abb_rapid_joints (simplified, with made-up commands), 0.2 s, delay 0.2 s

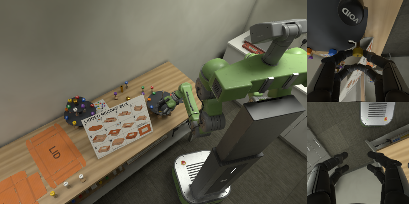R joints 13 -38 68 87 108 161 5, 373 -265 190, 0 0 -100, 0 100 0, 46, tips 18 -31 146, 18 31 147, -18 31 147, -18 -31 147. L joints -2 -41 47 91 89 128 137, 305 364 124, -10 70 -71, -99 -15 0, 16, tips 18 16 145, 18 -17 146, -18 -5 141, -18 5 141. Torso joints 807. Base. Camera -495 647 1324, 59 -18 -79, -24 -97 4
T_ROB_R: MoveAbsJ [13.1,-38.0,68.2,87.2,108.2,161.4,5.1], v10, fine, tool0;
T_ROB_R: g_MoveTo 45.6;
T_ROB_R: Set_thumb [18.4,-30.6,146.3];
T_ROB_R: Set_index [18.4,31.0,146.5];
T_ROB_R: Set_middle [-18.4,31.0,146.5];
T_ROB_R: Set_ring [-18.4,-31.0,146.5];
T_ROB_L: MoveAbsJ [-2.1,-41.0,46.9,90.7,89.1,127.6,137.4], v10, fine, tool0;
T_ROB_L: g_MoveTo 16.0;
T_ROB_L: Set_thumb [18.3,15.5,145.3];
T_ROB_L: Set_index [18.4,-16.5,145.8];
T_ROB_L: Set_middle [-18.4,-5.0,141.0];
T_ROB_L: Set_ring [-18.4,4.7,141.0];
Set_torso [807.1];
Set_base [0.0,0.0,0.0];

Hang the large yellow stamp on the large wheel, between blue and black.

T_ROB_R: g_MoveTo 46.1;
T_ROB_R: Set_thumb [18.4,-30.9,146.3];
T_ROB_R: Set_index [18.4,31.4,146.6];
T_ROB_R: Set_middle [-18.4,31.4,146.6];
T_ROB_R: Set_ring [-18.4,-31.4,146.6];
T_ROB_L: MoveAbsJ [-3.4,-37.1,46.3,87.1,88.5,128.8,137.8], v80, fine, tool0;
T_ROB_L: g_MoveTo 1.3;
T_ROB_L: Set_thumb [18.3,-11.2,131.0];
T_ROB_L: Set_index [18.4,22.5,120.8];
T_ROB_L: Set_middle [-18.4,20.1,124.0];
T_ROB_L: Set_ring [-18.4,-20.3,123.9];
Set_base [-0.2,0.1,0.0];
